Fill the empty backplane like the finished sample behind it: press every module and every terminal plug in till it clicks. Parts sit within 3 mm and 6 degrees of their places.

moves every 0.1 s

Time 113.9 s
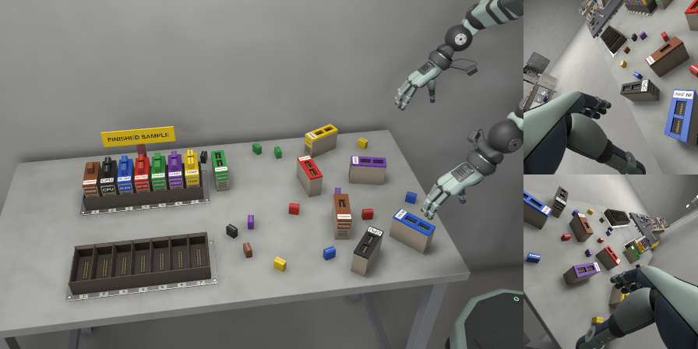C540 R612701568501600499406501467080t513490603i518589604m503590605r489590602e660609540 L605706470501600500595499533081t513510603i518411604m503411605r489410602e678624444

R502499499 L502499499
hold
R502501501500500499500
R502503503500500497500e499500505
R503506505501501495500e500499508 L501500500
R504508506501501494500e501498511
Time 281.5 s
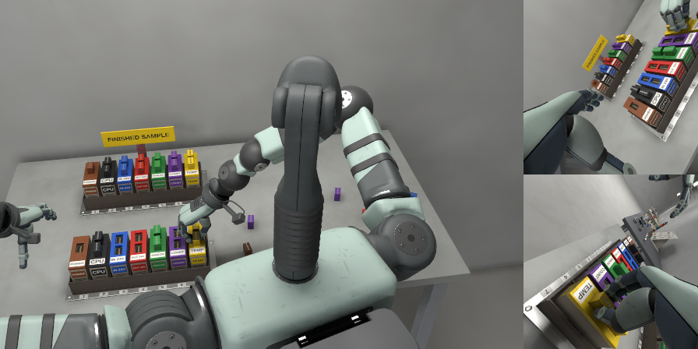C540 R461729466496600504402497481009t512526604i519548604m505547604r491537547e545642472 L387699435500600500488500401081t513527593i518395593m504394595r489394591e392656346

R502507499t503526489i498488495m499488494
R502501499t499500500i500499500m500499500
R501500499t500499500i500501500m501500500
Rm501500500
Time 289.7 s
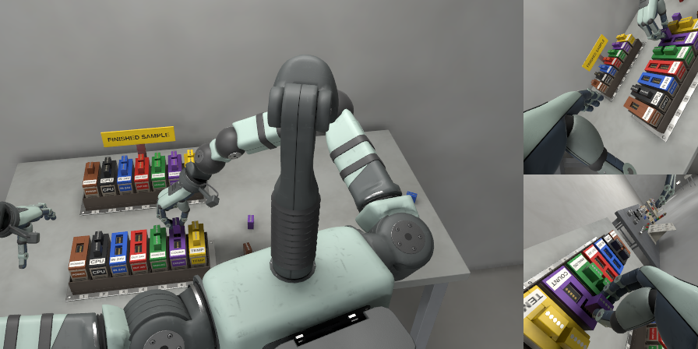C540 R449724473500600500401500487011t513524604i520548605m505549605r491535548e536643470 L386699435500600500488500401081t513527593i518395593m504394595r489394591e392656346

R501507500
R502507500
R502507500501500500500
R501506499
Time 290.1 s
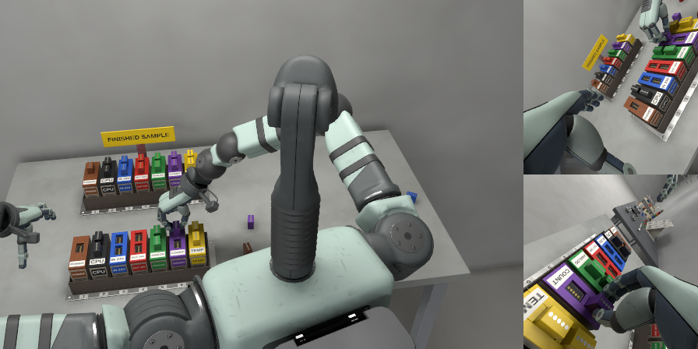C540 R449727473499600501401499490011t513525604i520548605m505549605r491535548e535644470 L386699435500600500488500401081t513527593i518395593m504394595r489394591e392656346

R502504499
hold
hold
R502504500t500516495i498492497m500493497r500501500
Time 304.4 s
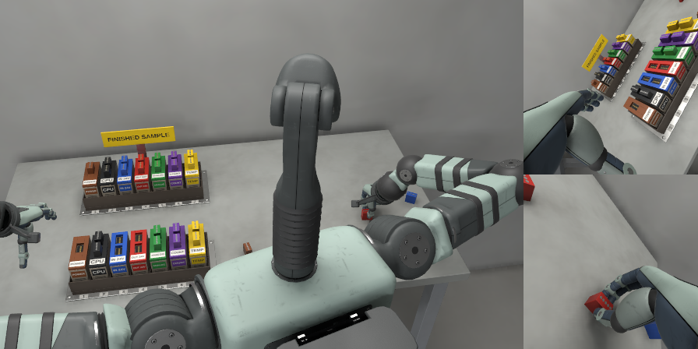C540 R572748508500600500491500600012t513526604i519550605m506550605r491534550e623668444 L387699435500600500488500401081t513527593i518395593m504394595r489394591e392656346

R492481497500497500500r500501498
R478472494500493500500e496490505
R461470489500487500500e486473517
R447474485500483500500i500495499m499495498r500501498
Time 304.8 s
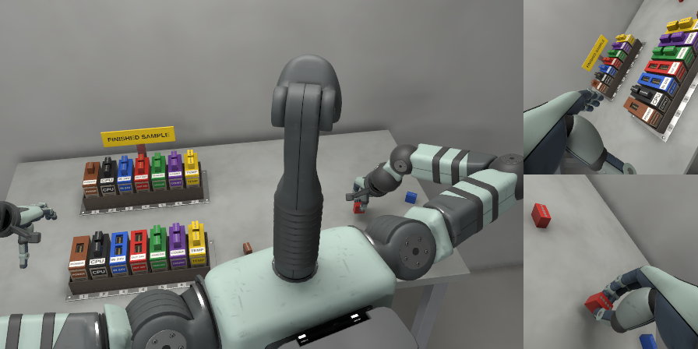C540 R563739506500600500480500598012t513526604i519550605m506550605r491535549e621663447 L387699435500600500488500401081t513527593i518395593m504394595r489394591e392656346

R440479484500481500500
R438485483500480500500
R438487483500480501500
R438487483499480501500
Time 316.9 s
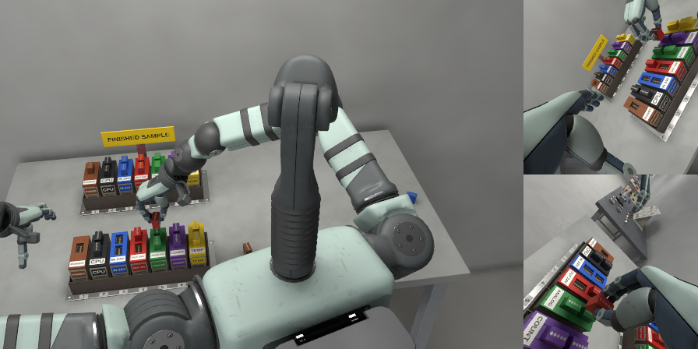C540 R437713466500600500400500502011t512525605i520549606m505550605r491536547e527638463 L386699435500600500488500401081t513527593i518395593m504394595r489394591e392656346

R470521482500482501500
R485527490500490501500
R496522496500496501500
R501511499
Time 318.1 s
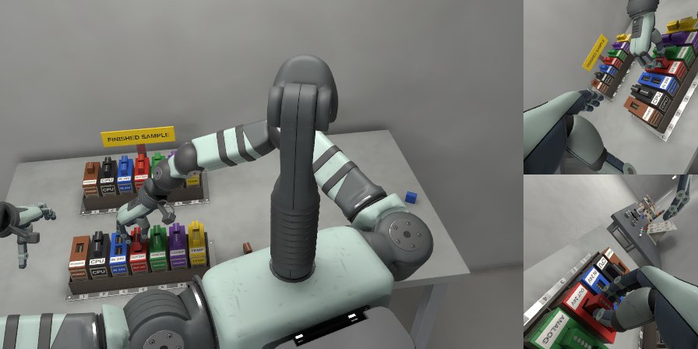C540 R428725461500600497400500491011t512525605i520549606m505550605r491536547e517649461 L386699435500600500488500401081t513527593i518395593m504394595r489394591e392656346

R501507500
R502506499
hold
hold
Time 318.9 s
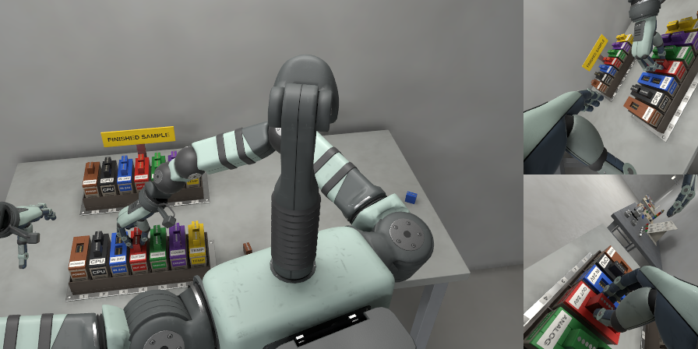C540 R427727461499600497400499491010t512526604i520548606m505549605r491536547e516650461 L386699435500600500488500401081t513527593i518395593m504394595r489394591e392656346

R502511500t508545469i494475486m499479487
R502515499500500500500t509545468i493474486m499478486
R502517499r500500499
R502516499t508545469i493474485m498477485
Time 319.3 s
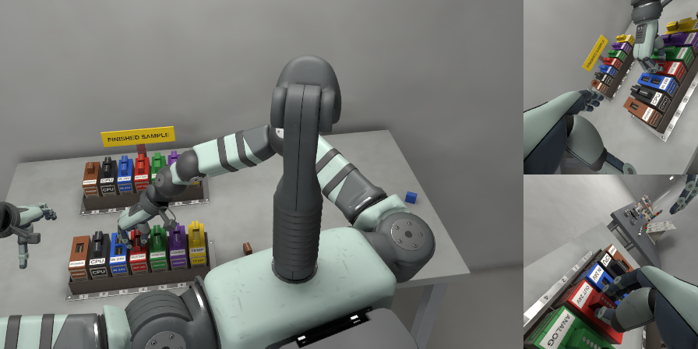C540 R427729461498600498400498492009t512527604i521547606m505549605r491536547e516651462 L387699434500600500488500401081t513527593i518395593m504394595r489394591e392656346

R502514500
hold
hold
Lt500499501i500501501
Lt500496503i501504504m500502501r500507504
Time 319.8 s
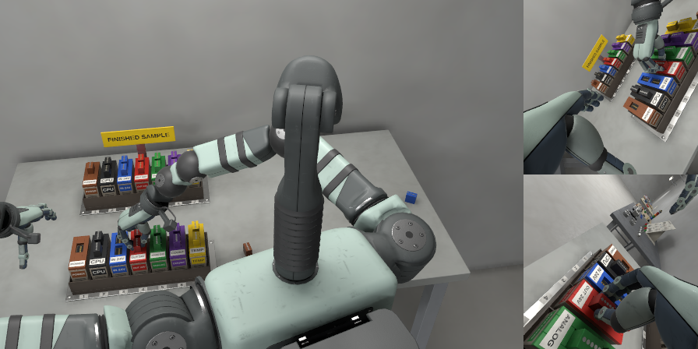C540 R427729461498600498400498492009t511526604i520547605m506548604r491536547e516652462 L387699434500600500488500401081t513527593i518395593m504394595r489394591e392656346

Lt501492506i502510508m501507505r500538506
Lt501487509i502515510m501513509r501566486
Lt500487508m501514509r502560466
Lt501491505r500533460
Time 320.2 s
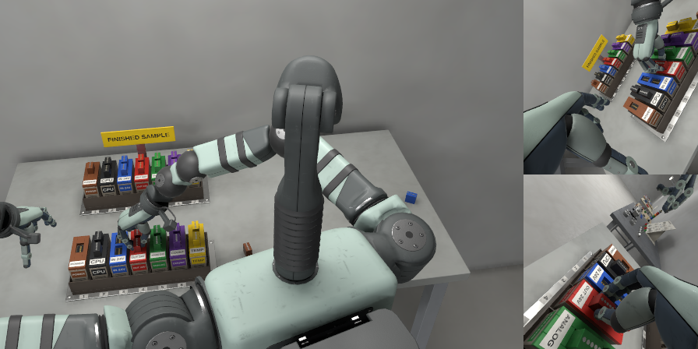C540 R427729461498600498400498492009t511526604i520547605m506548604r491536547e516652462 L387699434500600500488500401081t514515601i520408603m505405603r491457581e392656346

Lt499495502r500509477
Lr501502490
hold
R502510500t504527488i497486494m499488494 Lt499497501i500503501m500504500
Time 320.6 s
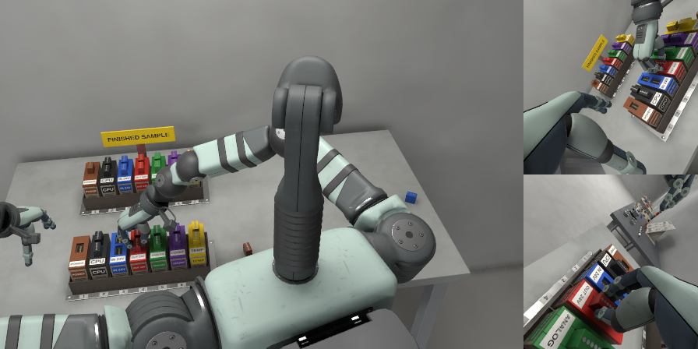C540 R427729461498600498400498492009t511526604i520547605m506548604r491536547e516651462 L387699434500600500488500401081t513510603i520411604m505410605r491466557e392656346

R502504500t500501500i500499500m500499500 Lt499494501i500507501m500507500
R502501500t500499500i499501500m500501500 Lt500491501i500510501m500510500
R503501499i499501500 Lt500489500i500510500m501511500
R503500499i499501500m500501500 Lt500489500i500510500m501511500
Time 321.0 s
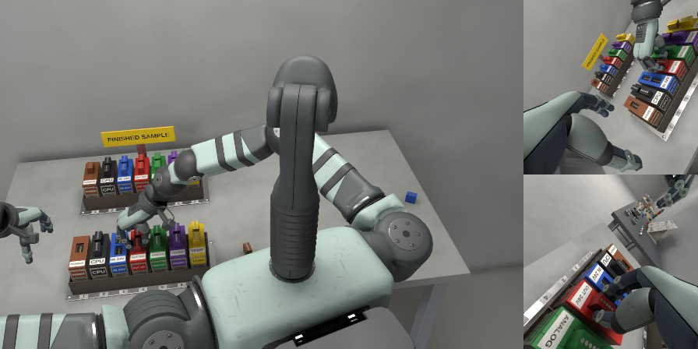C540 R427729461499600498400499492013t512522605i521548606m506550604r491536547e516651462 L386699435500600500488500401068t513501605i520421605m505421605r491467556e392656346

R503498499t500501500i500501500m500501500 Lt500489500i500510500m500511500
Rt500497499i500505499m500505500 Lt500489500i500511500m500511500
Rt500495500i499511499m500510501r500499504 Lt500489500i500511500m500511500
R503491500t501494500i499513499m499511501r500498505e502499501 Lt500498500i500501500m500501500
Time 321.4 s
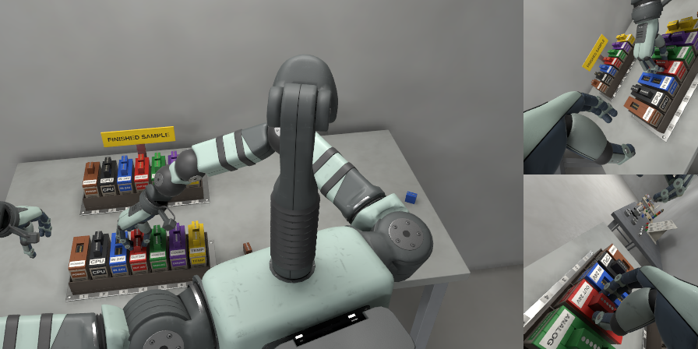C540 R427729461499600498400499492020t512521604i521553605m506555605r491536547e516650462 L386699435500600500488500401041t513488605i520434606m505434605r491467556e392656346

R506478501t501497500i499508500m499506500r500498506e507491502 Lt501488498i500505499m500506498r500499498
R518471505500502500500i500502500m500501500r500499505 Lt500499500i500503500m500503500r500500499
R534471511500505500500t500501500m500499500 Lt500497500i500505500m500505500
R549476516500508500500r500500502 L510501502500502500500t500496500m500502500e499501504
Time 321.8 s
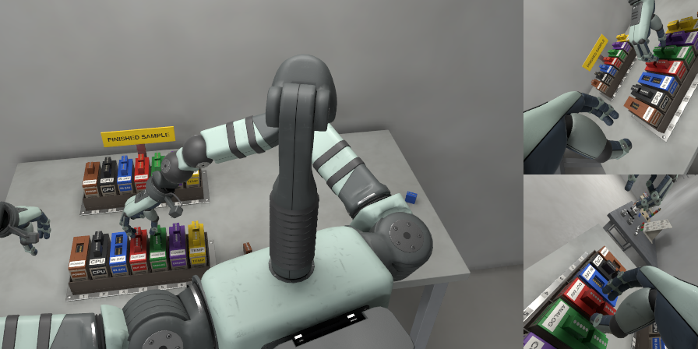C540 R434719464499600498400499495030t512518604i520560605m505560605r491534554e524643464 L386699435500600500488500401032t513483604i520439605m505439605r491466555e392656346

R558484520500509500500 L522503507500506500500t501482496i499508498m500508498r500499498
R562490522500509499500 L538507513500511500500t499500500i500501500m500500501r500500501
R563492522500509499500 L551510519500515501500t499505501i500499500m500499501r500500501
R563491521500510500500e557491505 L559513521500518500500
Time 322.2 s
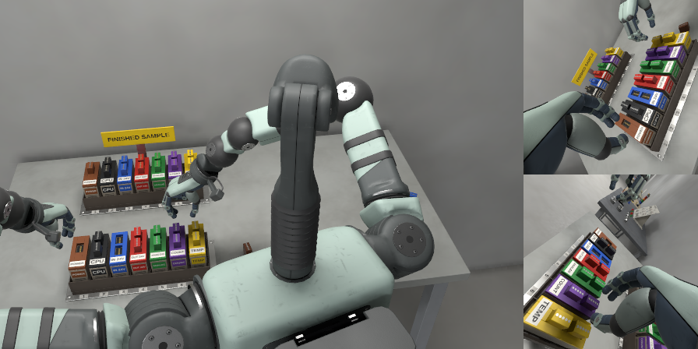C540 R459713473499600498400499508029t512519604i520560605m505560605r491534555e547635469 L400702440500600500474500403024t513478604i519442605m505441605r491466555e392653350

R563491521500510500500e558495502 L562513522500519500500
R563491521500510499500e557497497 L563512522500519500500m500499500
R562491521500509499500e556499493 L563512522501518500500
R562492521500509499500e556502489 L562512522501518500500
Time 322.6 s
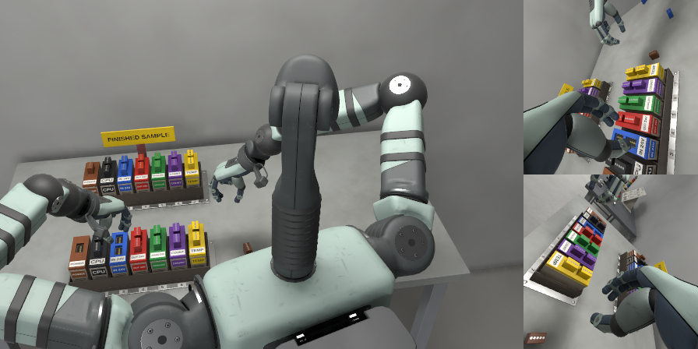C540 R484710482499600499403499522029t512519604i520560605m505560605r491534555e573634468 L426708450499600500449499414029t512482605i519440605m505440605r491466555e393645365

R562491521501509499500e555505485 L561512523501518500500
R562491521501510499500 L561513523500519499500
R563491521500510500500 L561514522500519499500
R562491521500510500500 L560515522500518500500
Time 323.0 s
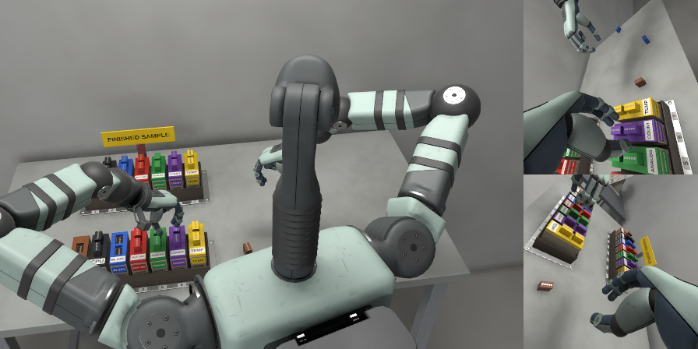C540 R510706491499600500407499536029t512519604i520560605m505560605r491534555e596637461 L451713460500600499428500431029t512482605i519440605m505440605r491466555e400640387

R562491520500509499500 L560517522501518500500
R562491520500509499500 L558521521501518500500
R562491520500510499500e533525479 L556525520501517500500
R561491520500510499500e528526481 L552531519500516500500
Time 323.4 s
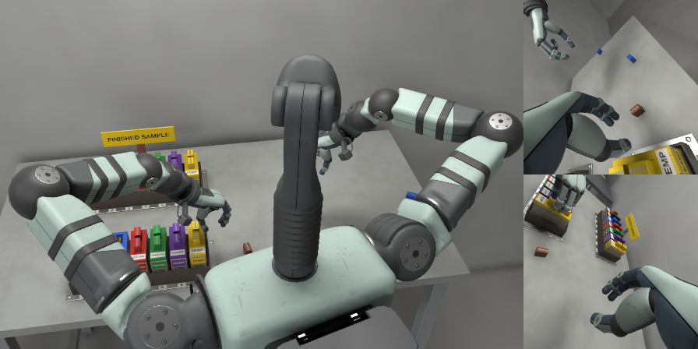C540 R536703500499600500412499548029t512519604i520560605m505560605r491534555e614646451 L476722469499600500413499451029t512482605i519440605m505440605r491466555e413641410

R560490520500510499500e522528485 L547539517500514499500
R554491518500509499500e514525491 L536541512501511499500
R543493514500507499500e509518494 L520539507501507500500
R528494508e504508497 L508527502
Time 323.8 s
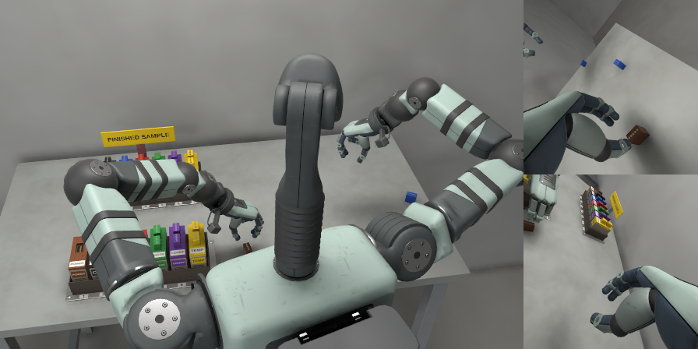C540 R559700508499600499419499559029t512519604i520560605m505560605r491534555e621657445 L492738475500600500406500467029t512482605i519440605m505440605r491466555e426653425

R512496502501502499500 L501513499
hold
hold
R499499499
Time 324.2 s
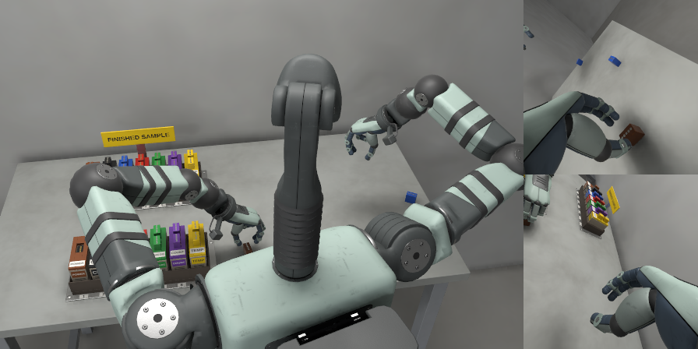C540 R562699509499600500420499560029t512519604i520560605m505560605r491534555e622658445 L492742475500600500406500467029t512482605i519440605m505440605r491466555e427655426

hold
hold
R498499498 L498499499
hold
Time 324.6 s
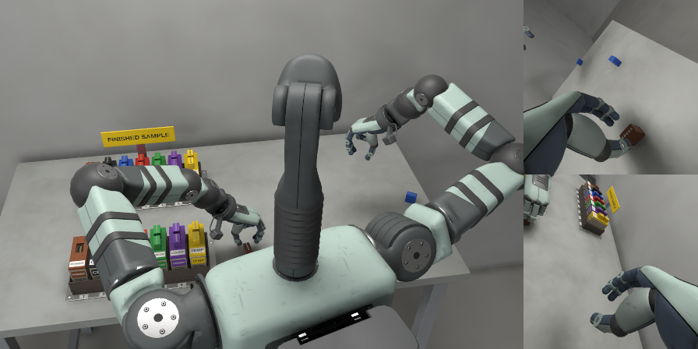C540 R562700509499600500420500560029t512519604i520560605m505560605r491534555e622658445 L492742476500600500406500467029t512482605i519440605m505440605r491466555e427655426

hold
hold
hold
L500508500t501496500i500502500m500504500
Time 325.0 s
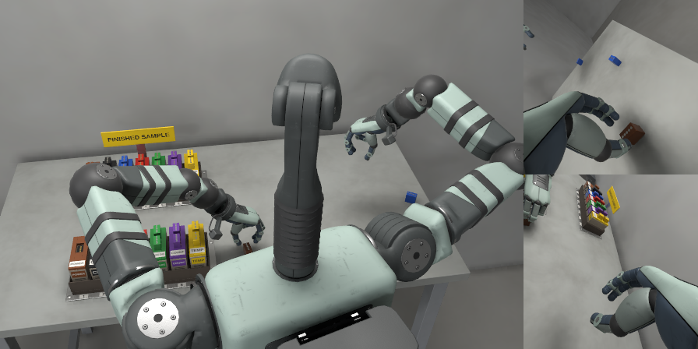C540 R561700509499600500420500560029t512519604i520560605m505560605r491534555e622658445 L492742476500600500406500467029t512482605i519440605m505440605r491466555e427655426

L500516500500499499500t501494500i500504500m500505500
R499499499 L500518499m500505500
L500513499t500495500i500504500m500506500
L500507499t500496500i500504500m500506500
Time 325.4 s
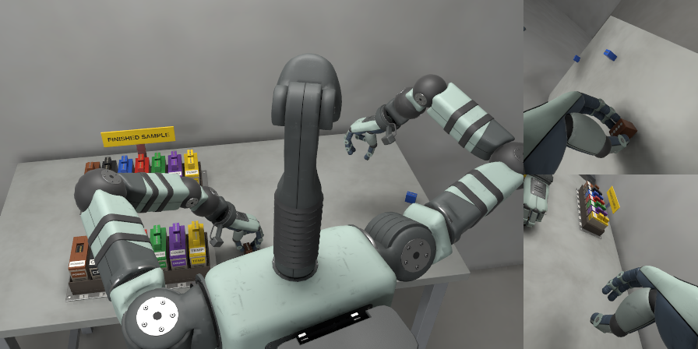C540 R561700509500600500420500560029t512519604i520560605m505560605r491534555e622658445 L492749476501600500406500466017t513475605i519445605m505447606r491466555e427659428

Lt500496500i500504500m500506500
Lt500499500i500504501m500501500
Lt500500499i500504500
hold
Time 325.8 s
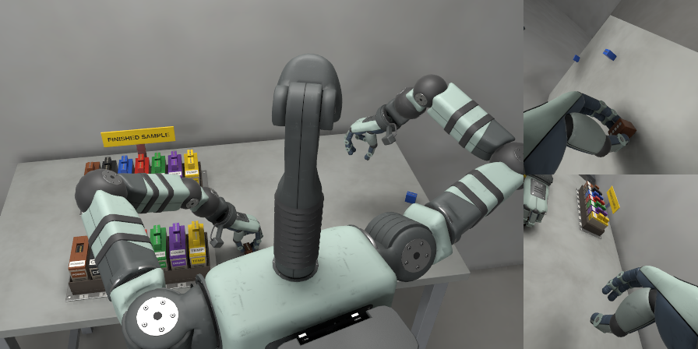C540 R561699509499600500420499560029t512519604i520560605m505560605r491534555e622658445 L492749476501600500406500466014t513475605i520449606m506448606r491466555e428660428

Lt500493499i500501499m500505499
L499497498t501488498i500503499m500506498r500500498
L498485498t501485496i499504498m499507497e496495497
L495470498t501487496i499505498r500500497
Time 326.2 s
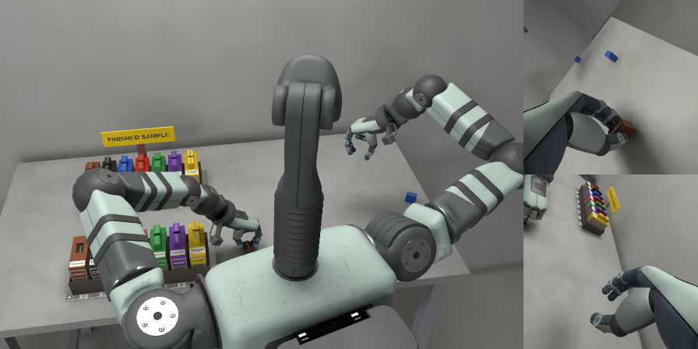C540 R561700510499600500420500560029t512519604i520560605m505560605r491534555e622658445 L492745476501600500406501466012t513473605i520449605m505449606r491466554e427659427

L487455497
L478447495500501500500m500507497r500500498
L465448493500502500500r500500498
L455456491500503500500
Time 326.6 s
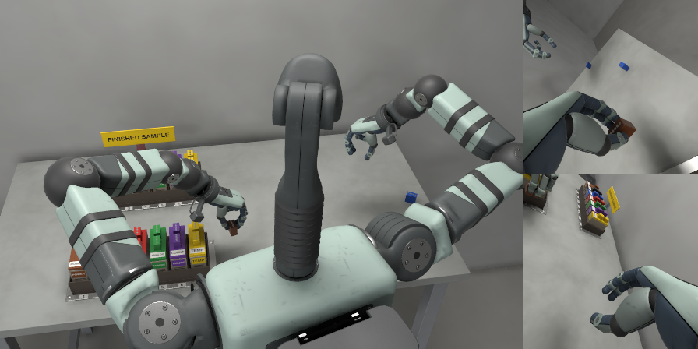C540 R561699509499600500420499560029t512519604i520560605m505560605r491534555e622658445 L481725474500600500405500468012t513473605i520449605m505449606r491466551e420646419

L446466490500503500500r500500498
L441475490499504500500e477490471
L438483490499504500500r500499498
L437490489500504500500
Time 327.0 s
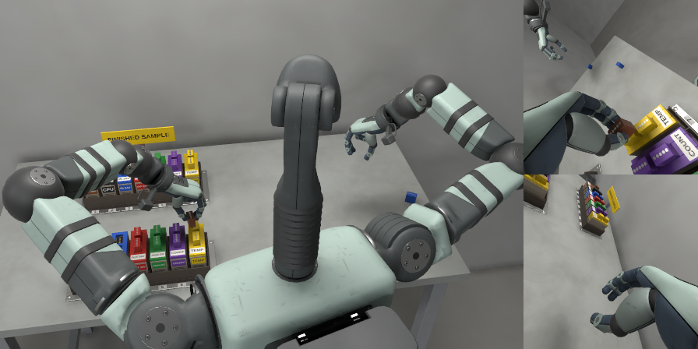C540 R561700509499600500420500560029t512519604i520560605m505560605r491534555e622658445 L456715470501600500404501473012t513473605i520449605m506449606r491466549e410640405

L437494489500504501500
L436496489500504501500r500499498
L436498489500503500500
L436500489500503500500
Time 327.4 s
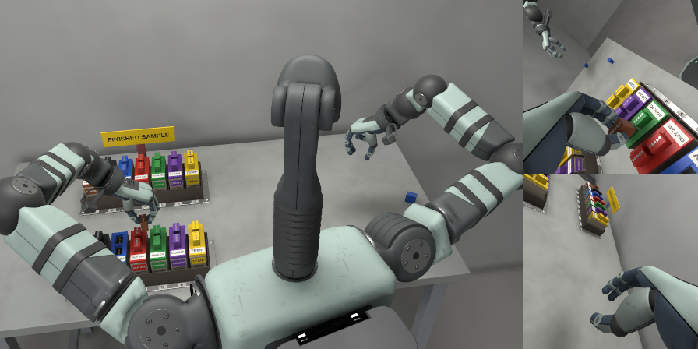C540 R561699509499600500420499560029t512519604i520560605m505560605r491534555e622658445 L429714466501600500403501478012t513473605i520449605m506449606r491465547e405638397

L435500489500504500500
L436501489500504501500
L437506489500504501500
L442512490500503501500
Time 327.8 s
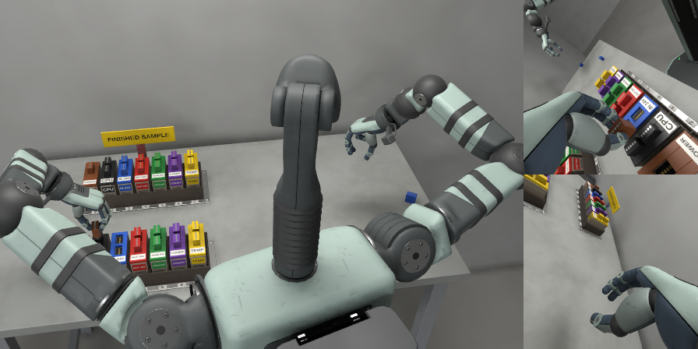C540 R561699509499600500420499560029t512519604i520560605m505560605r491534555e622658445 L402716462500600500401500483012t513473605i520449605m506449606r491465547e404640397

L457519492500502500500
L475522495500502500500
L489515497
L497505498500500501500
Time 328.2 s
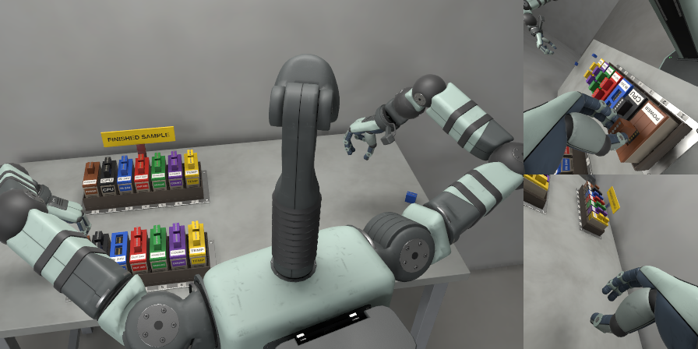C540 R561699509500600500420500560029t512519604i520560605m505560605r491534555e622658445 L393723460501600500401501485012t513473605i520449605m506449606r491465547e403648401

R501499498
hold
L501499499
hold
L501500499
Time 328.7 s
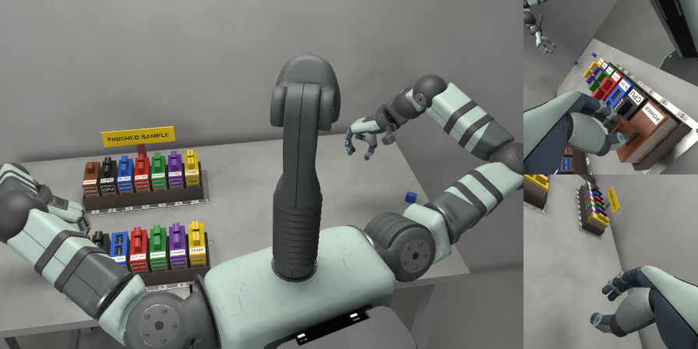C540 R561699509500600500420500560029t512519604i520560605m505560605r491534555e622658445 L393723460500600500401500485012t513473605i520449605m506449606r491465547e403648401

hold
hold
hold
L501502501501502500500
L501505503502504499500
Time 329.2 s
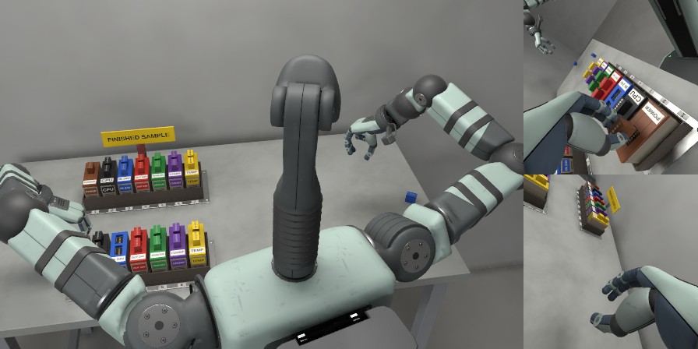C540 R561699509500600500420499560029t512519604i520560605m505560605r491534555e622658445 L393723461500600501401500487012t513473605i520449605m506449606r491465547e403648401

L501507503
L500506501501501500500
L500505499
L500504498
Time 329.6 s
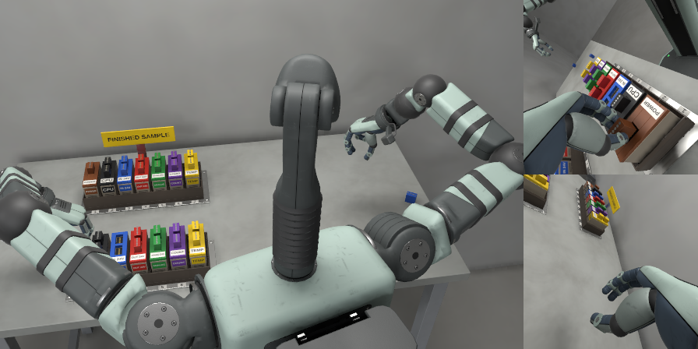C540 R561699509500600500420500560029t512519604i520560605m505560605r491534555e622658445 L393726462500600502401501489012t513473605i520449605m506449606r491465547e403651403

L500505498
L500505498
hold
hold
hold
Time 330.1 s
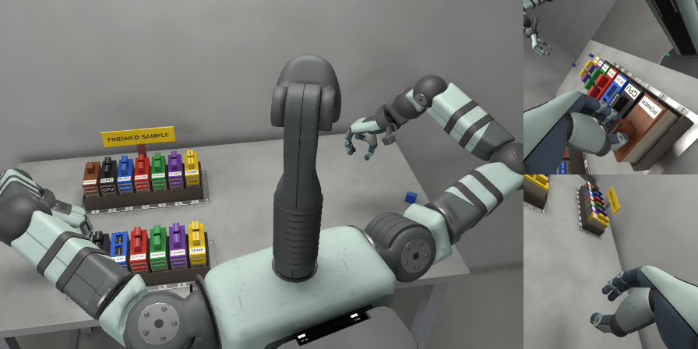C540 R561699509499600500420499560029t512519604i520560605m505560605r491534555e622658445 L393727462500600503401501489012t513473605i520449605m506450606r491465547e403651403

L501503498501500500500t502477491i499511497m499513494r500500501
L501505498501500499500t504462479i497518492m498520488
L500507498501500499500t507455469i496523488m498524484
L500510498t507455468
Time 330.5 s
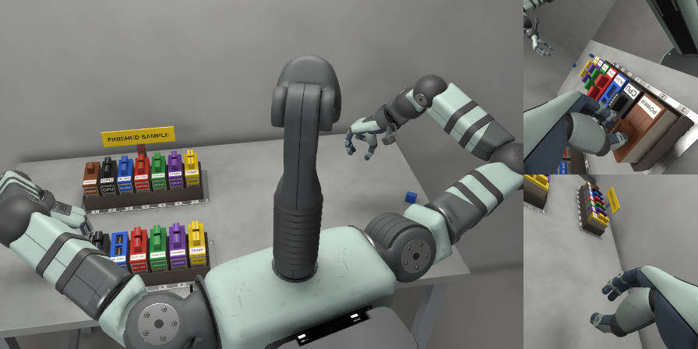C540 R561699509499600500420499560029t512519604i520560605m505560605r491534555e622658445 L393728461501600504401501489010t513472604i518450605m506451605r491464548e403652402

L501514498i498523488r500499499
L500517498m498524485
L500515499
hold
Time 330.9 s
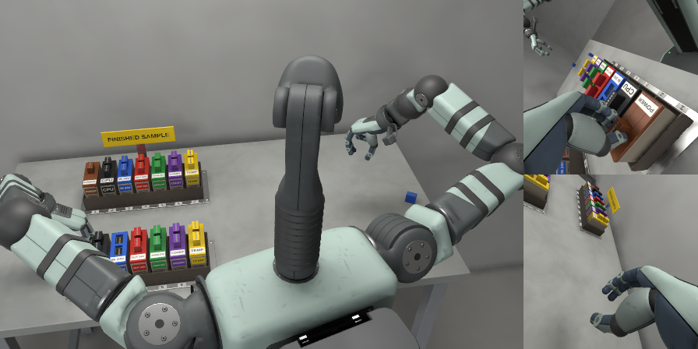C540 R562699509499600500420499560029t512519604i520560605m505560605r491534555e622658445 L393729462501600505401501489009t513472604i520451605m505451605r491464547e402653403

hold
hold
R507508503500508499500 L500507498t503474488i498512495m499513494
R518518507500517499500 L501501498t499500500i500501500m500501500
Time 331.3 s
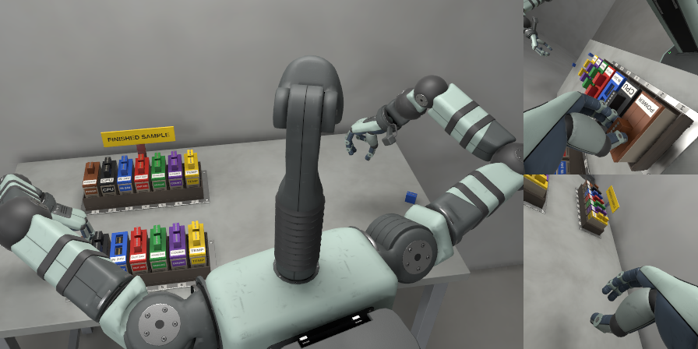C540 R563701509500600500422500563029t512519604i520560605m505560605r491534555e622659445 L393729462501600505401501489010t513473604i520451605m505451605r491464547e402653403

R530528510500526500500 L501500498t500501500i500499500m500499500
R538534512500533500500
R542538512500536500500 L500500498t500499500i500499500m500499500
R543539512500537500500 L500499498t500499500i500499500m500499500
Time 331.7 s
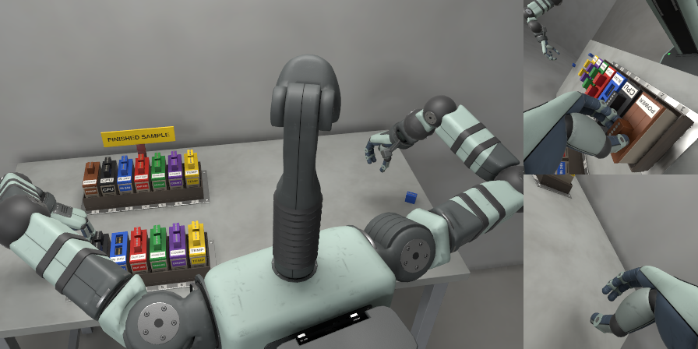C540 R577714515500600500457500590029t512519604i520560605m505560605r491534555e626670440 L393729462501600504401501489014t513476605i520449605m506449605r491464547e402652402

R544540513501538500500 Lt500503499i500495500m500495500
R543539514501538499500 L500497498t500507499i500491500m500491500r500501504
R543539513500537499500 L500487498500499500500t500508499i500491500
R541537513501535499500 L499476496500496500500t500504500i500495500r500501504
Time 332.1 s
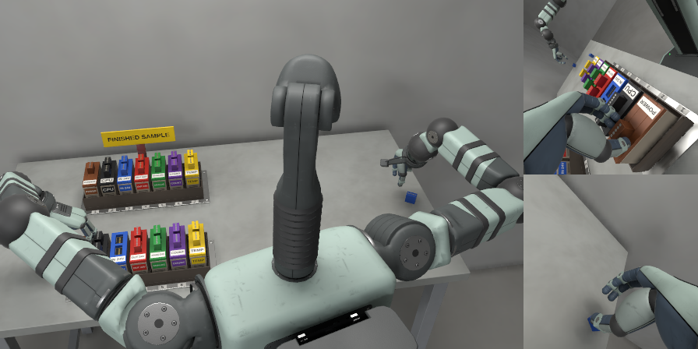C540 R595731521500600499510501600029t512519604i520560605m505560605r491534555e626674439 L393727461501600504401501488027t513481604i520441605m506442605r491464550e402651402

R535530510501530499500 L497470488500485500500r500501504
R525521507501522499500 L495469479499473500500t500499501r500501504e485479456
R513510503501512500500 L493471472499464499500r500501504e481485440
L492475469499460499500
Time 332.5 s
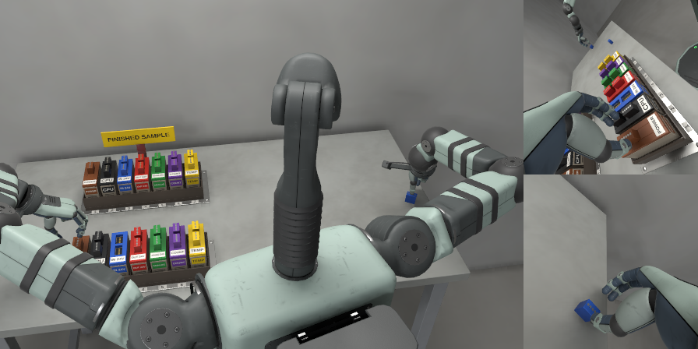C540 R606742525500600500542500591029t512519604i520560605m505560605r491534555e623667445 L392715455500600503410501456030t513482604i520440605m506440605r491466554e397642384

L492477469499458499500
L493476470499458499500
L493477471498458499500
L493478472498460499500e495528452
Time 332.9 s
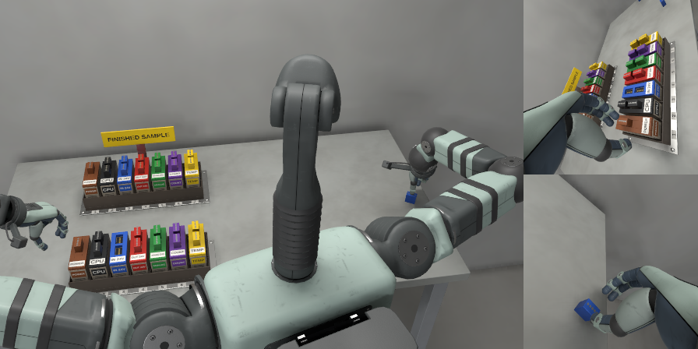C540 R606741525500600500542500591029t512519604i520560605m505560605r491534555e623667445 L388705442500600501452501412030t513482605i520440605m506440605r491466556e393645356

L494481476499467499500e495533467
L494487481499476500500e497525481
L496493490499486500500
hold
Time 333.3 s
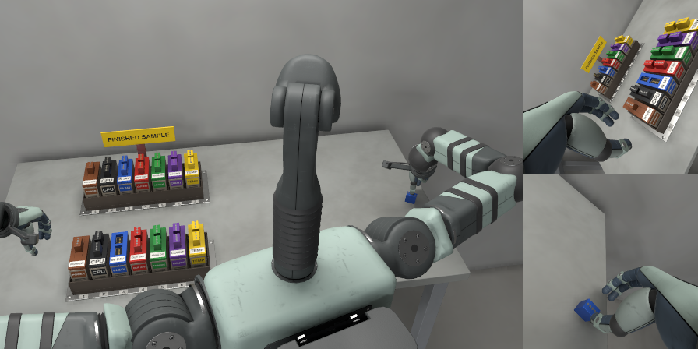C540 R606741525500600500542500591029t512519604i520560605m505560605r491534555e623667446 L386699435500600500487500401030t513482605i520440605m506440605r491466556e392656346

L501499499
hold
hold
hold
L499500498
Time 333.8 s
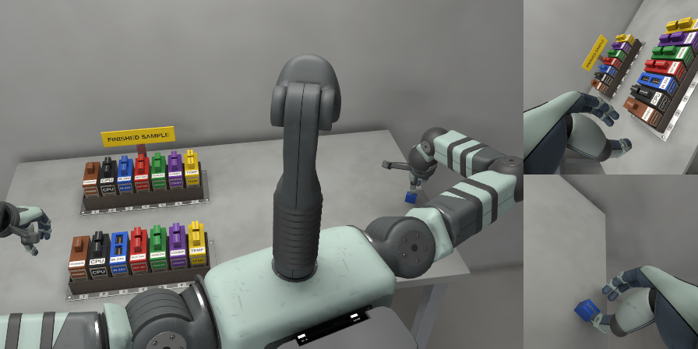C540 R606741525500600500542500591029t512519604i520560605m505560605r491534555e623667445 L387699435500600500488500401030t513482605i520440605m506440605r491466556e392655346

R501499498
hold
hold
hold
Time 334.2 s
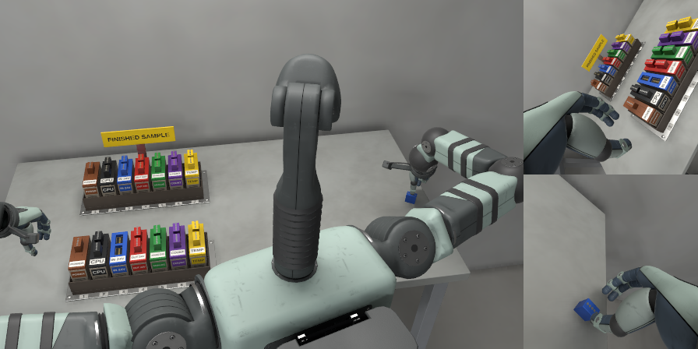C540 R606741525500600500542500591029t512519604i520560605m505560605r491534555e623667445 L386699434500600500488500401030t513482605i520440605m506440605r491466556e392656346

R499508498t500503500i500498500m500497500
R499516497t500504500i500496500m500495500
R500518497t500504500
R500514498t500504500i500496500m500495500
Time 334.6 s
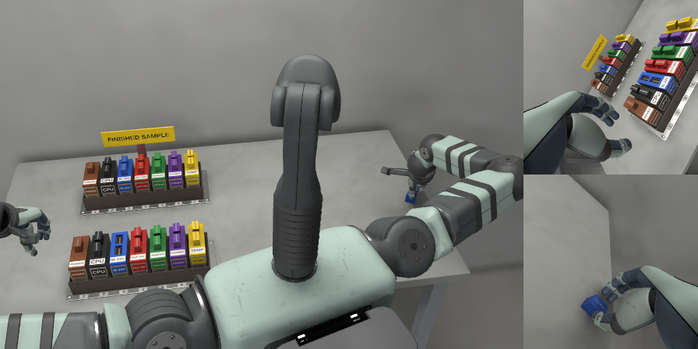C540 R606747524500600500542500591022t512522604i520557605m505556605r491534555e622667446 L386699434500600500488500401030t513482605i520440605m506440605r491466556e392655346

R500507498t500503500i500496500m500495500
R500502498t500503500i500496500m500495500
Rt500503500i500496500m500495500
Rt500504500i500496500m500495500
